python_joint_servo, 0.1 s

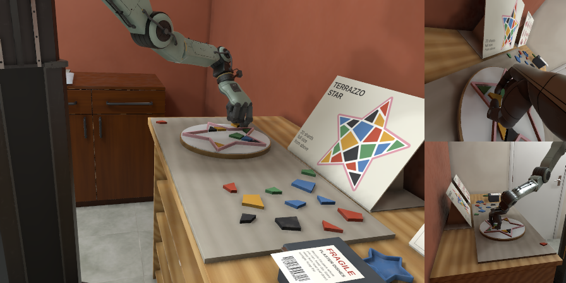R joints -91 44 37 -35 -93 109, 193 625 51, 0 0 -100, 96 -27 0, 7, tips 22 37 128, 24 73 131, 8 54 75, -14 52 67. Torso joints 784. Base. Camera 854 -368 409, -58 74 -34, 77 63 7
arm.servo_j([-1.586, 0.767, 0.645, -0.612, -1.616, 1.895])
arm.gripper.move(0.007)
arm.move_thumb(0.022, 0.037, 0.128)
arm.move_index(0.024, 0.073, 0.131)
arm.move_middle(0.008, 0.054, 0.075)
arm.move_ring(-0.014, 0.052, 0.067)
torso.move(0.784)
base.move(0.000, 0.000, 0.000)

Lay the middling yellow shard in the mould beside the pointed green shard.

arm.servo_j([-1.584, 0.778, 0.604, -0.612, -1.591, 1.911])
arm.gripper.move(0.000)
arm.move_thumb(0.023, 0.042, 0.126)
arm.move_index(0.024, 0.068, 0.129)
arm.move_middle(0.008, 0.053, 0.076)
